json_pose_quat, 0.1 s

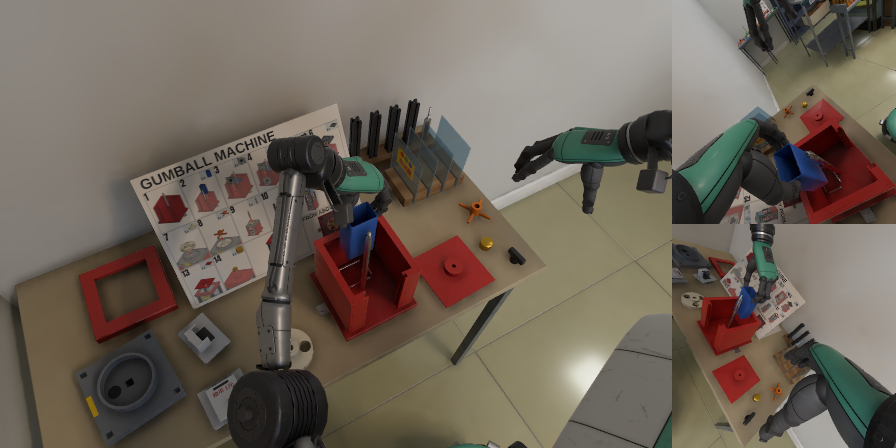R 428 -301 318, 0 1 -100, 91 42 1, 96, tips 15 -12 123, 21 106 124, 4 106 125, -13 107 122, -28 104 102. L 585 -35 244, 1 0 -100, 4 100 0, 51, tips 15 -12 124, 24 -78 126, 6 -78 126, -10 -43 56, -22 -42 51. Base. Camera 198 247 925, 48 -29 -83, -50 -86 1
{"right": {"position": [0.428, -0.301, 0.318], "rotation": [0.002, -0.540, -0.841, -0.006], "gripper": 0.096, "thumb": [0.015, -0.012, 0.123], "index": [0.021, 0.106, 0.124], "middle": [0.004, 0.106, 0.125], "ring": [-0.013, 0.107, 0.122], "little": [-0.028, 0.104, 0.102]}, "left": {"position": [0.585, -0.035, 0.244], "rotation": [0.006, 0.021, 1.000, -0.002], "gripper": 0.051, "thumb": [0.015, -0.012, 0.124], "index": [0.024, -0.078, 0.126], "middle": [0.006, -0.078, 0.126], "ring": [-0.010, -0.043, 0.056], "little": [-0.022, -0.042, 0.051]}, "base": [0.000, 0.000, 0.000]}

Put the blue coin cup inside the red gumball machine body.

{"right": {"position": [0.428, -0.300, 0.318]}, "left": {"position": [0.585, -0.035, 0.217], "rotation": [0.007, 0.021, 1.000, -0.004], "gripper": 0.035, "thumb": [0.016, -0.033, 0.121], "index": [0.023, -0.067, 0.124], "middle": [0.006, -0.067, 0.123], "ring": [-0.010, -0.042, 0.056]}}
